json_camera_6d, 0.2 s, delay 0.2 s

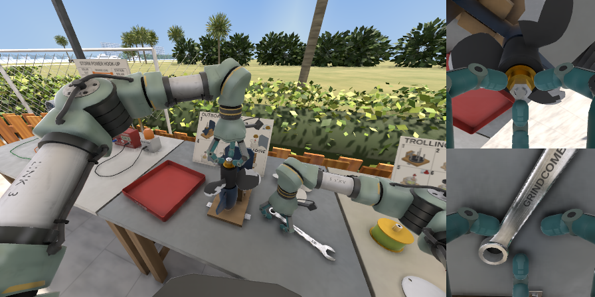R 209 275 571, 0 85 52, -74 35 -58, 46, tips 0 -31 132, 26 15 133, -26 15 133. L 20 41 478, 0 86 52, 73 36 -59, 31, tips 0 24 133, 20 -11 133, -20 -12 133. Base. Camera 535, 0 -85 -52
{"right": {"position": [0.209, 0.275, 0.571], "rotation": [0.678, 0.382, -0.628, -0.735, 0.354, -0.579], "gripper": 0.046, "thumb": [0.000, -0.031, 0.132], "index": [0.026, 0.015, 0.133], "middle": [-0.026, 0.015, 0.133]}, "left": {"position": [0.020, 0.041, 0.478], "rotation": [0.687, -0.376, 0.622, 0.727, 0.356, -0.588], "gripper": 0.031, "thumb": [0.000, 0.024, 0.133], "index": [0.020, -0.011, 0.133], "middle": [-0.020, -0.012, 0.133]}, "base": [0.000, 0.000, 0.000]}

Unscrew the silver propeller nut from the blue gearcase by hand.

{"right": {"position": [0.209, 0.275, 0.571], "rotation": [0.678, 0.382, -0.628, -0.735, 0.354, -0.578], "gripper": 0.046, "thumb": [0.000, -0.031, 0.132], "index": [0.027, 0.016, 0.133], "middle": [-0.026, 0.016, 0.132]}, "left": {"position": [0.020, 0.042, 0.477], "rotation": [0.687, -0.376, 0.622, 0.727, 0.356, -0.588], "gripper": 0.018, "thumb": [0.000, 0.017, 0.133], "index": [0.014, -0.008, 0.133], "middle": [-0.014, -0.008, 0.133]}, "base": [0.000, 0.000, 0.000]}
